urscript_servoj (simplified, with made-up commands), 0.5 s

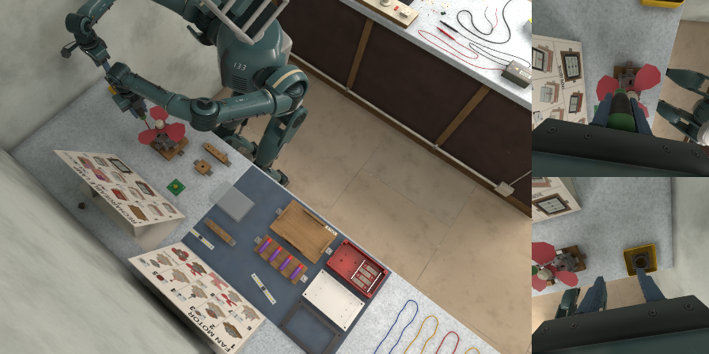R joints 123 56 -107 91 -72 100 24, 469 -325 290, 0 1 -100, 17 -98 -1, 56. L joints 108 -8 -93 61 108 -94 -20, 464 -105 249, 0 1 -100, -100 -2 0, 29. Torso joints 367. Base. Camera 599 780 1422, -25 -31 -92, -77 64 0
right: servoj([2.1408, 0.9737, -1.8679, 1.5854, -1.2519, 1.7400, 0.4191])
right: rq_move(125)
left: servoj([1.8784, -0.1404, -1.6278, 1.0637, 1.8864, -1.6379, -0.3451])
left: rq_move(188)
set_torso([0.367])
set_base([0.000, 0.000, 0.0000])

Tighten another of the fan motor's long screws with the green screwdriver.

left: servoj([1.9314, -0.1456, -1.7112, 1.0586, 1.9782, -1.5901, 0.8404])
left: rq_move(253)
